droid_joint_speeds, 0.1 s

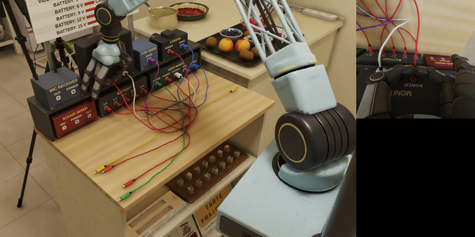R joints 30 43 33 89 -27 47 -73, 831 -93 170, 16 3 -99, 10 99 4, 0, tips 0 -13 159, 30 94 176, 0 8 161, -30 95 176. Torso joints 493. Camera -55 687 832, 48 -65 -59, -81 -59 0

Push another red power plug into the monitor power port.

[0.02, -0.02, 0.00, 0.04, 0.00, -0.01, 0.00, 1.00, 0.000, -0.030, 0.015, 0.000, 0.079, -0.039, 0.000, 0.041, 0.023, 0.000, 0.090, -0.040, 0.000]
